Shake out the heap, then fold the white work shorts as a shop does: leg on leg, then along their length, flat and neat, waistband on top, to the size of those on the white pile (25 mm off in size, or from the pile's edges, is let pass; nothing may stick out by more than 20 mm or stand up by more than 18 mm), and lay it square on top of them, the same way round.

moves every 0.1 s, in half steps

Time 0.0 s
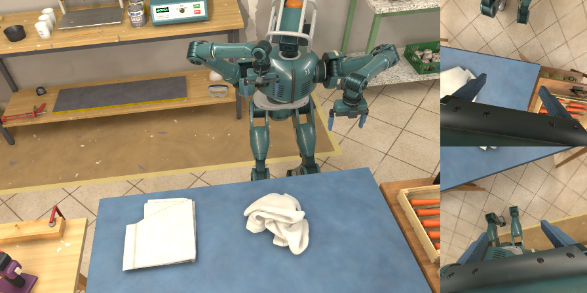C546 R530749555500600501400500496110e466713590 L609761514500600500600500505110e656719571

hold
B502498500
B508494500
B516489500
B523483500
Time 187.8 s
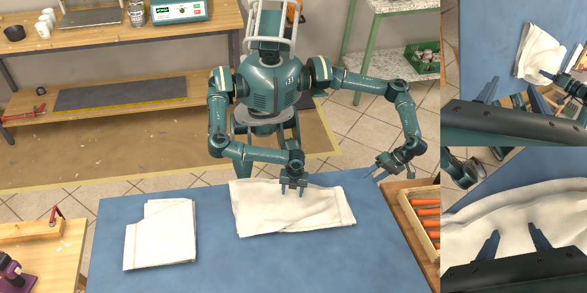C546 R558825484500600500597500475060e484761501 L632803482436577494424436492060e673754560

R497504507
R495502510
R493502514
R493504514
R493504512
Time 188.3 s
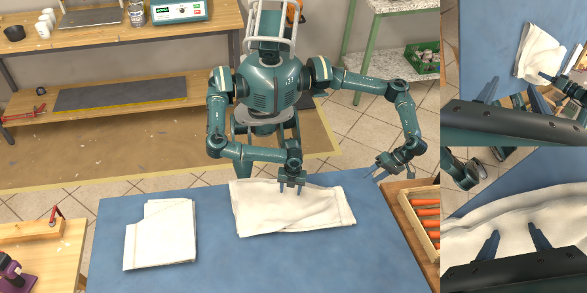C546 R556825487500600500597500475060e482762501 L632803482436577494424436492060e673754560

R493502514
R493502514
R493502514
R493504512500500500500
R495504508
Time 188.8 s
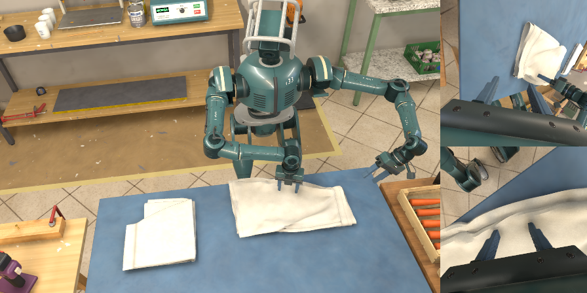C546 R554826491500600500597500475060e480762501 L632803482436577494424436492060e673754560

R498502504
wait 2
R498502501
hold
L496500500
L488502503
L478508507498500501503
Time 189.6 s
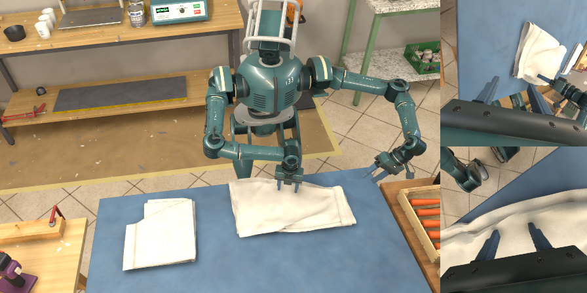C546 R554826491500600500597500475060e479762501 L631803483436577494424436492060e673754560

L469512508
L464514507499500503500
L464516507
L464518507499500503505
L466520505
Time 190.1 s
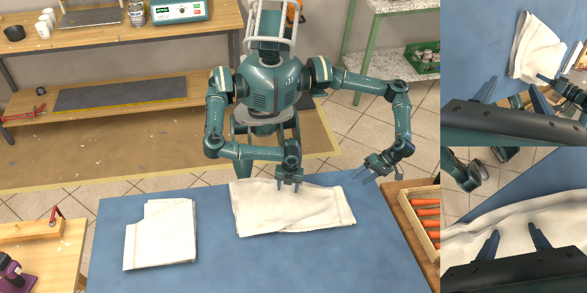C546 R554826491500600500597500475060e479762501 L621807485435575493425434493068e673756561

L469522503
L471524502499500503500
L472526501
L476526499
L480524499
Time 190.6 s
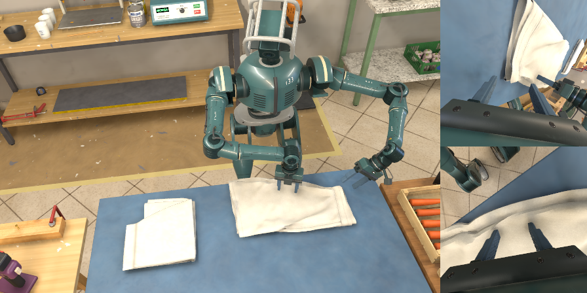C546 R554826491500600500597500475060e479762501 L613814485434574493426433493068e672759559

L486520500
L493514500
L497506499
hold
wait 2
L499502498
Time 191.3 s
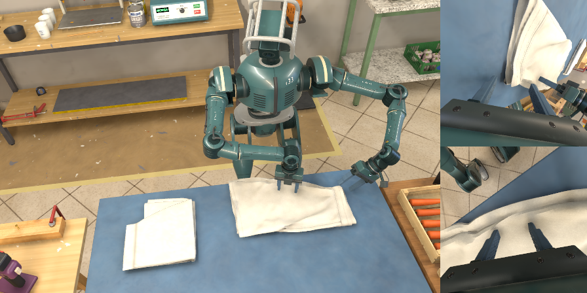C546 R554826491500600500597500475060e479762501 L611817485434574493426433493068e671760558

L497504499
hold
L498504501
L497504499
L497504499
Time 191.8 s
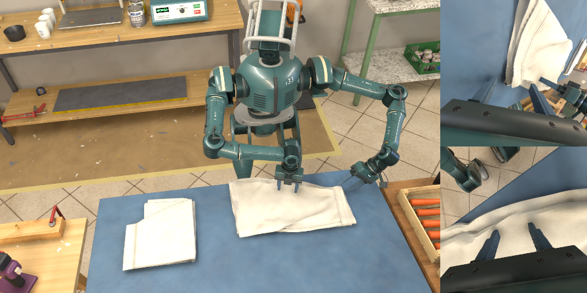C546 R554826491500600500597500475060e479762501 L611818485434574493426433493068e671760558

L497504499
L498504501
L498504501
L497504499
L497504499501502502500
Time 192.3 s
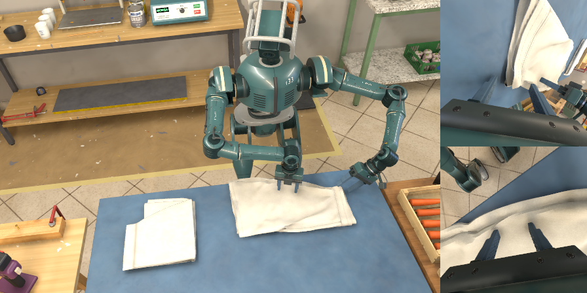C546 R554826491500600500597500475060e479762501 L610819485434574493426433493068e671761557

hold
R500500500 L500500500500500500503
L500500500500500500503
L502502499
hold
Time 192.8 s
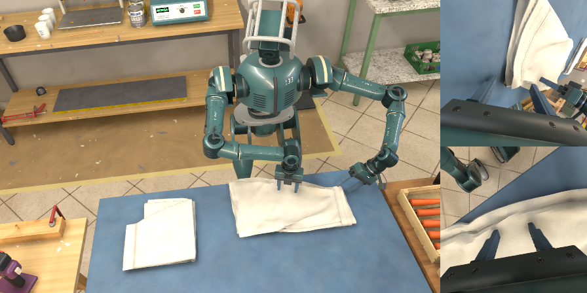C546 R554826491500600500597500475060e479762501 L610819485433574494426433493070e671761557

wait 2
L499502498
L497502499
L492502498499498498500
L487500499
L486500500500500500500
L487500499
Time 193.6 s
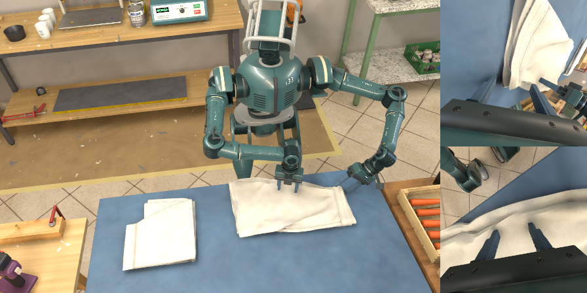C546 R554826491500600500597500475060e479762501 L608819485434575493426433493071e671761556

L489500498
L489500498
L487500499
L487500499
L487500499
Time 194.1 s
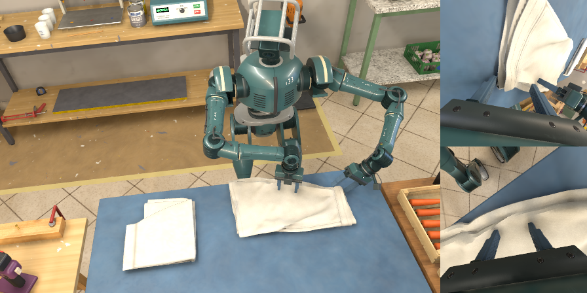C546 R554826491500600500597500475060e479762501 L605819484434575493426433493071e670761555

L489500498
L491500497
L493500497
hold
hold
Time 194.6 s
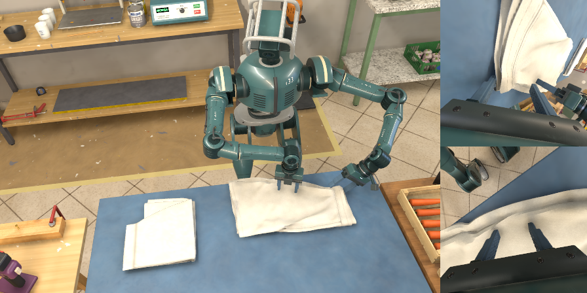C546 R554826491500600500597500475060e479762501 L603819484434575493426433493071e669761554

hold
L501498497
L500496496499500503500
L499494491499500506500
L497494488500500507500
L496494483501500509500
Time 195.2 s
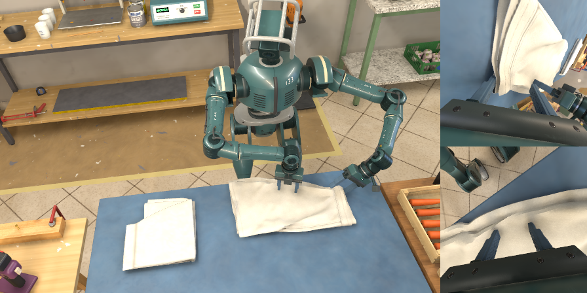C546 R554826491500600500597500475060e479762501 L602818482431572493428431493071e669762553

L496496479500500507500
L498498478500500507500
L495498477500500507500
L495498477498500508500
L495496477498500508503
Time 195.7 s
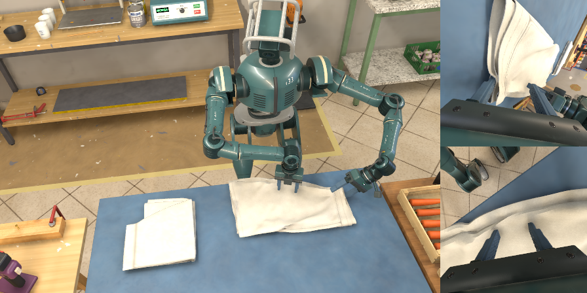C546 R554826491500600500597500475060e479762501 L601817475425566493434425494071e666764549

L496498479499500506500
L496500479500500504500
L495500477499500503500
L497498476499500503500
L496498479499500503500
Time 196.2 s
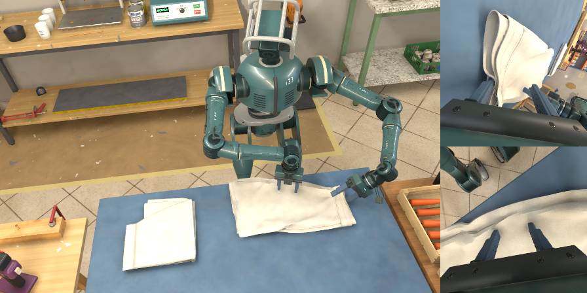C546 R554826491500600500597500475060e479762501 L600816469423563493437423494074e663766544

L496500479
L496500479499498503500
L498498478
L498500478499500503500
L496500479
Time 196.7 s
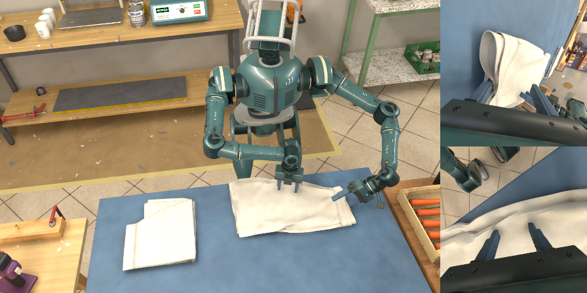C546 R554826491500600500597500475060e479762501 L599816463421561492439421494074e659768540

L497500481499500503500
L498498482
L497500488
L499500491
L500500496
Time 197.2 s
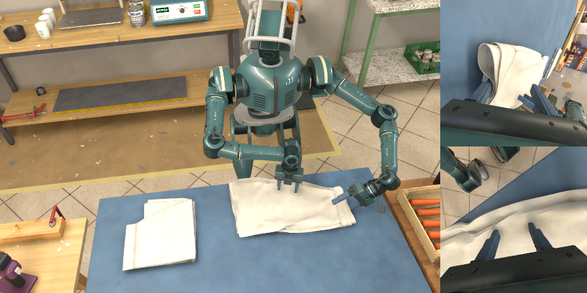C546 R554826491500600500597500475060e479762501 L599816460421561492440420494074e656768536

hold
hold
R500498500500498500500 L501502502500500500486
R500494500500496500500 L503504501499500498473
R500488500500492500500 L504508500500500496500
R500484500500488500500 L506510501500500493469
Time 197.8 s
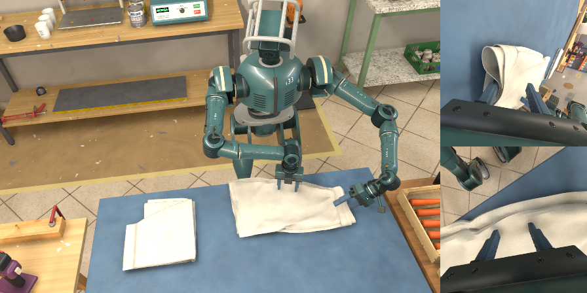C546 R554825491500600500598500478060e479761501 L599817460422562492438421494054e656768536

R500476500500484500500 L506512501500500493500
R500470500500482500500 L510512501500500493473
R500466500500478500500 L510510501503500493500
R498464501498472501500 L510510501503500493480
R495460503497468502500 L510510501500500493500
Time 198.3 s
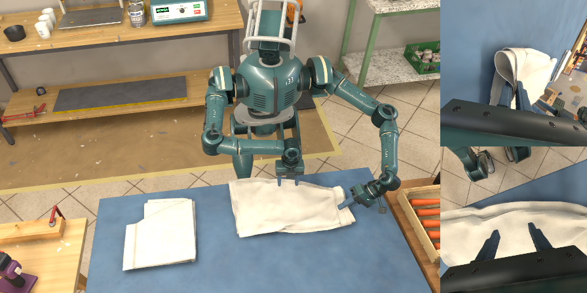C546 R553815491500600499600500501060e479757501 L602821460427567493433426493006e656768536

R492458505495466503503 L510508501500500493495
R485458510495464503500 L507506500501500494500
R479458516495462503500 L503504501500500496500
R474458519495462503500 L501502502
R474458522495464503500 L501500502499500498490
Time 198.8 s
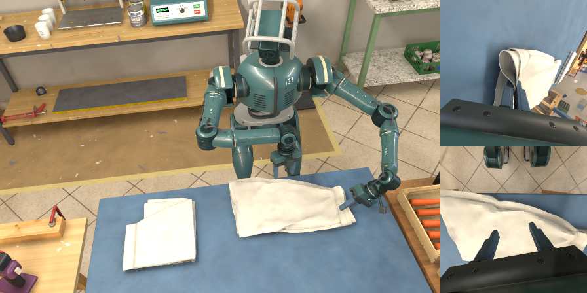C546 R549805494499600494595503532063e474750501 L603822460429570493430429493005e656767536

R471460521495464503500
R469462522495462503503 L500500500
R467464523496462505500
R469466522496466505500
R483480514498480501500
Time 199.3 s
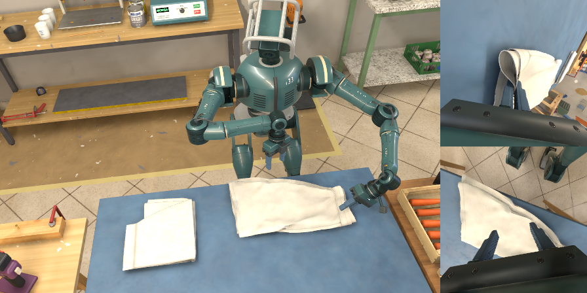C546 R540794501499599488577508564066e466744503 L603822460429570493430429494004e656767536

R496494505500494500500
R500500500
hold
hold
hold
R489486509497484502500 L500498500502500499500
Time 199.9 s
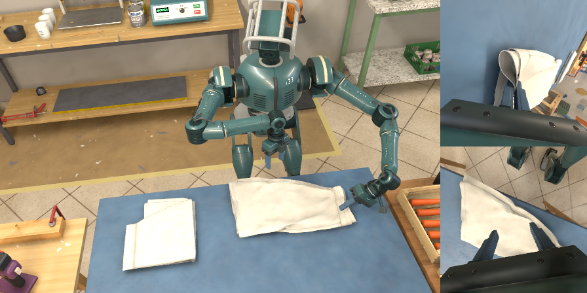C546 R540793501499599489575508565066e465743503 L603822460429571493430429493004e656767536

R479472518495468503503 L500496500
R476468518495462503500 L500490500501500497500
R481472515495462503504 L499486498501500494500
R488474510495462503500 L499482498501500494500
R490476506496464505505 L500478500501500494500
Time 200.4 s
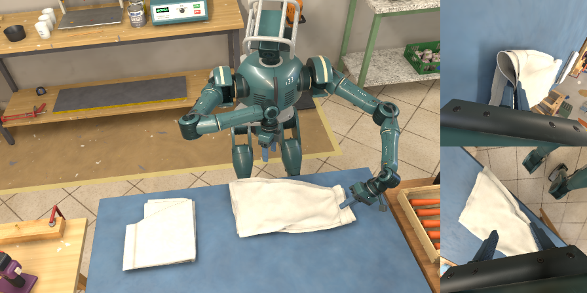C546 R535785505501599483547514587071e460739505 L603818460432573494427432492004e656765536

R494476502495464508500 L500474500500500493500
R497476499494464513500 L494468499500500493500
R500478500495466515500 L493466500501500490500
R499478498494466513500e510462505 L493464500502500489500
R499478498494466513500e508452509 L490464499501500490500
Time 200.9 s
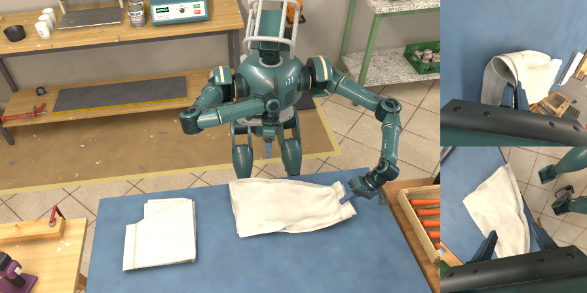C546 R534779505497597478514522596071e461733506 L601809460438579494422438492004e657759535

R499478498493466514503e509464506 L486464500501502490500
R499480498493466514500e511480502 L485466498501500490500e494468487
R501480497494466513500e507470507 L482466497501500490500
R502478499495466515500e508458512 L482466497501500490500
R502478499494466516500e508466509 L483466499502500489500
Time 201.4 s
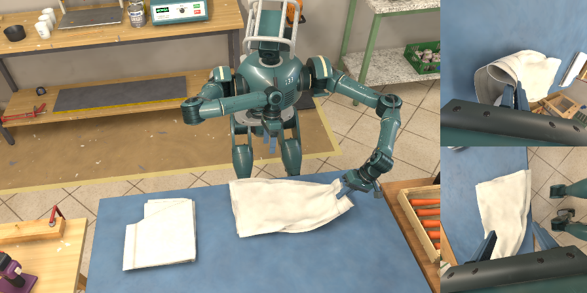C546 R534774504492595471482527594074e463724508 L597801460445583495417445492004e655751532

R502480499494466513500e508482505 L480468499502500489500
R501482497494466513500e503484505 L475468497501500490500
R502482496494466513500e504468514 L473470498501500490500
R503482498493466514500e505466516 L475470497501500490500
R504480500493466514500e506476510 L472470497501500490500
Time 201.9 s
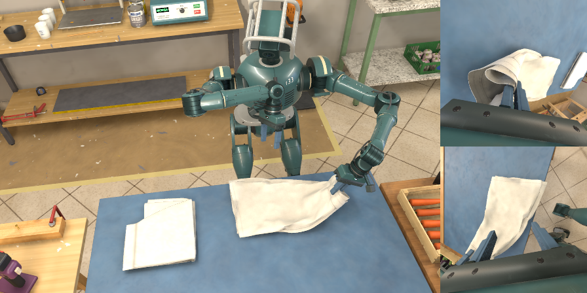C546 R535768504491592461446528579074e465716511 L590791459454589496412454491004e650745528

R506482498495466515503 L470472498501500490500
R507484496495466515500 L470474498501500490500
R507484496494466513500 L469476496501500490500
R508484497494466513500 L465476497502500489500
R508486497493466514500 L463476498501502487500
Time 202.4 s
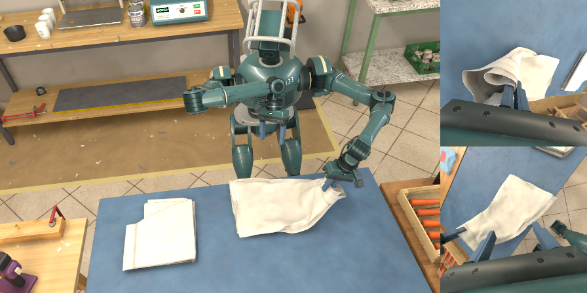C546 R536764503493589454420522556077e466714512 L581785458463593497408463490004e642739523

R511488498493466514500 L465478497500500488500
R511488498494466513500 L465478497501500490500
R511488498494466513500 L462480496501500490500
R512490497494466513503 L459482495501500490500
R515492497494466513500 L460484497501500490500
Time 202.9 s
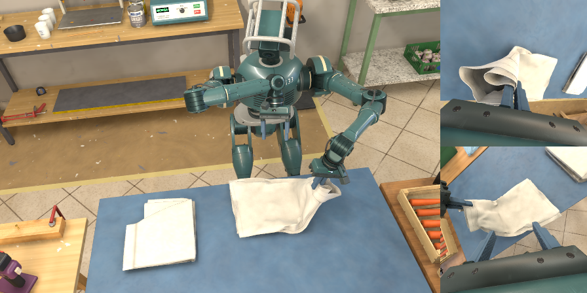C546 R540760502498585447404513525080e467713512 L570779457472596498404472490004e632734518

R515492497494466513500 L460486497501500490500
R513494499494470513500 L460488497501500490500
R512496497495474510500 L462488496499500491500
R512498497497478509500 L467492497500500493500
R511498498495480508500 L472494497501500494500
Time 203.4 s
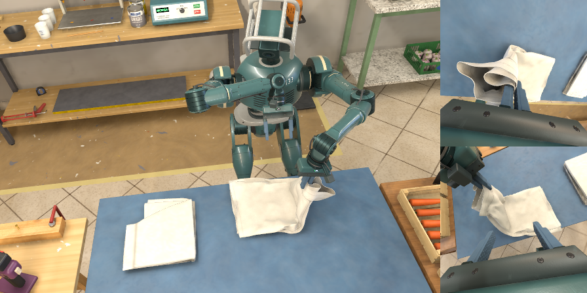C546 R543759502503583444400504501080e469713511 L561777456479598498403479490004e620730515

R509498499497484507500 L477494498501500494500
R507498500499488506500 L483496499500500496500
R504500500499492503500 L487498499
R503500501498496501500 L493498497499500498500
L497498499
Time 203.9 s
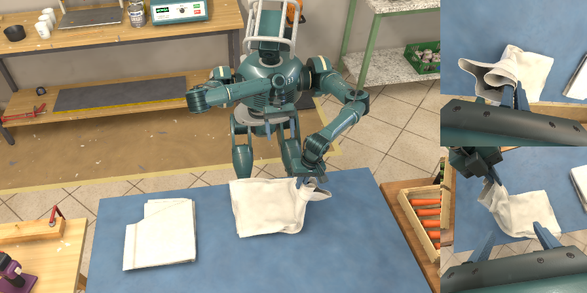C546 R545759501506582443400500490080e469713511 L557776455482598498402482490004e614729514

R500500500
hold
hold
L500500500502500499500
hold
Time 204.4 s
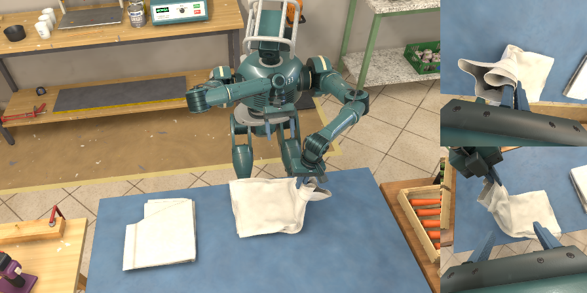C546 R545759501506582443400500490080e469713511 L557776456483598498402483490004e614729514

hold
hold
hold
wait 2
L501498502 B501500500
L502498506 B503499500
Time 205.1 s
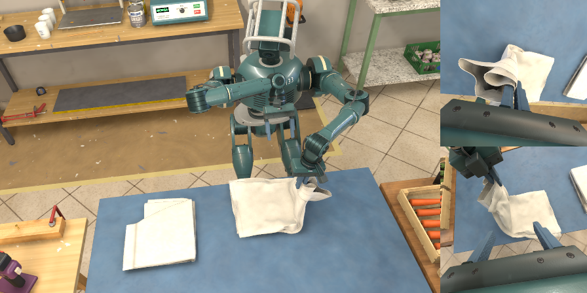C546 R545759501506582443400500490080e469713511 L557776456483599499402483490004e614729514

L504500509 B505498500
L506500513 B506497500
L506500517 B508496500
L509498521 B510495500
L508500523 B511494500
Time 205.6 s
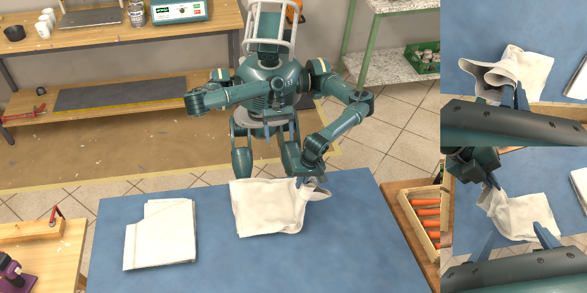C546 R543759497506582443400500490080e468713507 L557776456483599498402483490004e617729511

L510500527 B512494499
L511498528 B513494499
L511498528 B514493500
L510500527 B514493500
L510500527 B514494500
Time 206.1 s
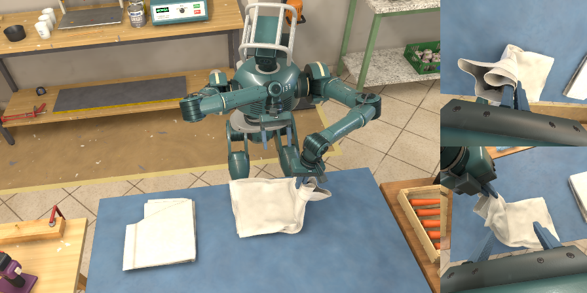C546 R540759490506582443400500491080e465713500 L556776456483599498402483490004e622728506

L511498528 B514494500
L511500528 B513494500
L509500525 B512494499
L508500523 B511494499
L509498521 B510495500
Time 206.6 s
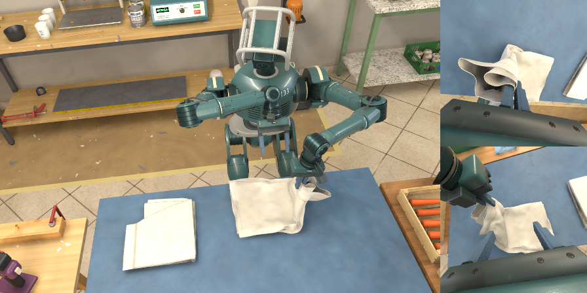C546 R537759482505582443400500491080e462713493 L556776456483599499402483490004e625727501

L506498517 B508496500
L506498513 B506497500
L503500508 B504498500
L500500504 B503499500
hold
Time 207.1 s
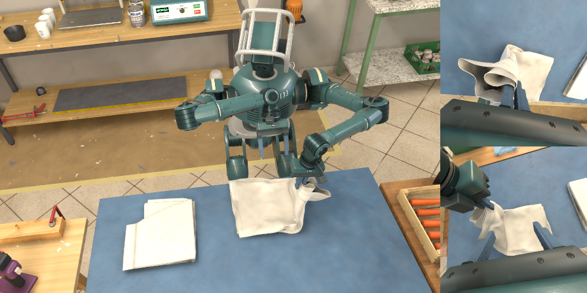C546 R536759479505582443400500491080e460713489 L556776455483599499402483490004e626727499

hold
hold
hold
R501502502 L494500499
R502504506503500501503 L488500500501500497500
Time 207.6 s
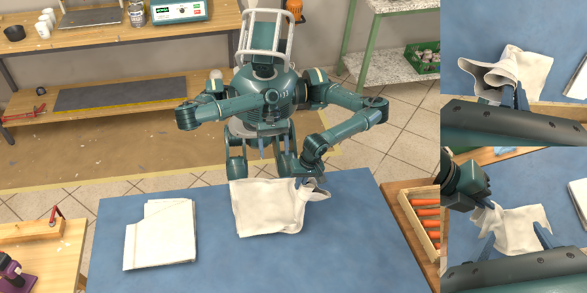C546 R536759479505582443400500491080e461713489 L555776455483599499402483490004e626727499

R502506511 L481500500500500493500
R503508515503500501500 L475498497499500491500
R504510517504500500500 L472498497500500493500
R504510517504500500503 L473500498500500493500
R503510515504500500500 L473500498502500492500
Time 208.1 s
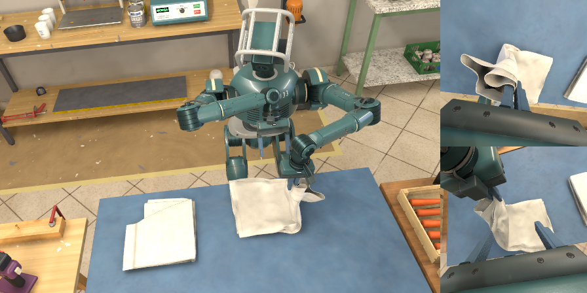C546 R537762484505584446400500491086e462713489 L548776455490600499401490490004e618725496

R503510515503498501500 L473500498502500492500
R504510517504498502500 L473500496500500493500
R504510517506500501503 L473500496500500493500
R505510516 L473500498499500491500
R504510514503500501500 L473500498499500491500
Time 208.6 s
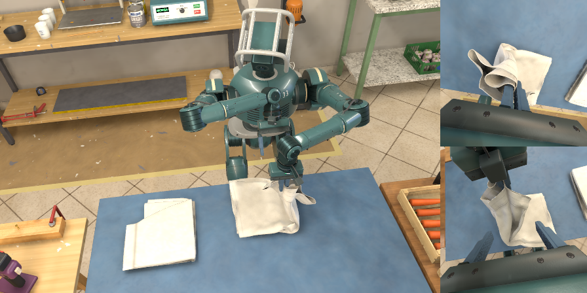C546 R538764488505586449400500490089e465714488 L541776454498600500400498490004e607723493

R502506511503500501500 L480498499
R501504509 L486498500501500497500
R502502506502500499500 L493498500
hold
hold
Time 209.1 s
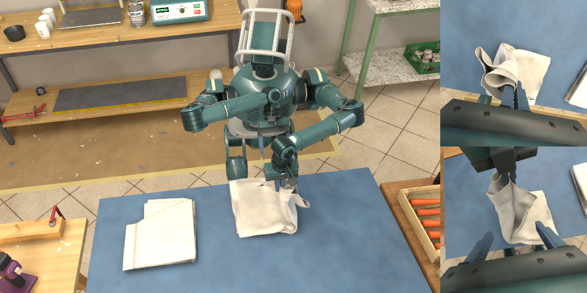C546 R538765490505587450400500490089e466714488 L538776454500600500400500490004e602723493

hold
hold
hold
hold
hold
hold
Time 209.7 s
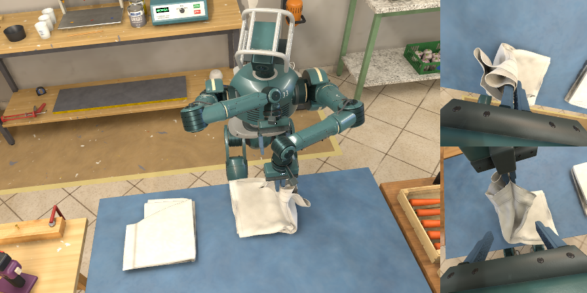C546 R538765490505587450400500490089e466714488 L538776454500600500400500490004e602723493

hold
hold
hold
hold
hold
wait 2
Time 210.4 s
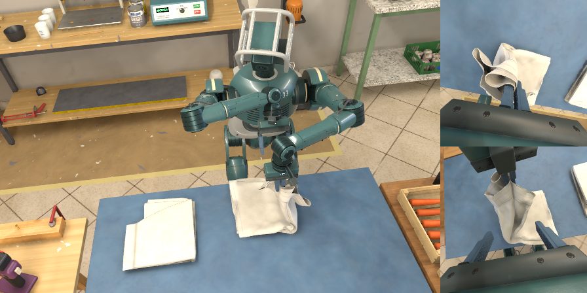C546 R538765490505587450400500490089e466714488 L538776454500600500400500490004e602723493

L502500499 B500499500
L503500501 B500498500
L506500501 B500497500
L508498502 B501496500
L510498501 B501495500
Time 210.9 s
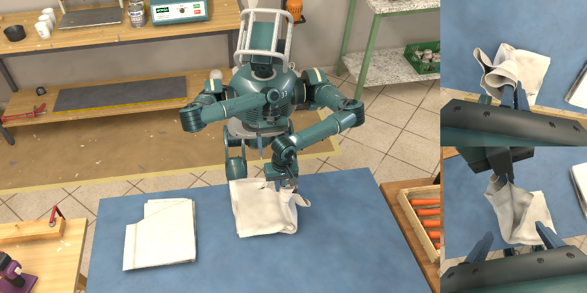C546 R537765489505587450400500490089e465714487 L538776454499600500400499490004e602723493

L511500502 B501494500
L514500503 B500493500
R500500500 L515498502 B500492500
L515498502 B501492500
L518500503 B501491500
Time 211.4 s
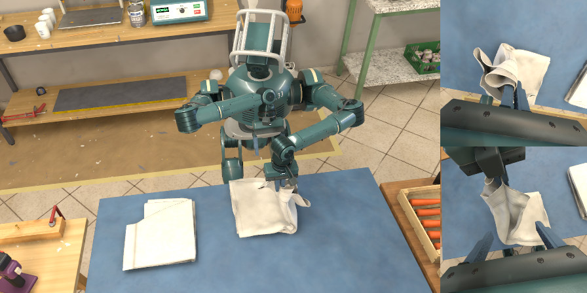C546 R533765489505586450400500490089e461714487 L538776454499600500400499490004e602723493

L521500503 B501490500
L522498505 B501489500
L522498505 B501488500
L524500504 B501487500
L525500503501500497500 B501486500
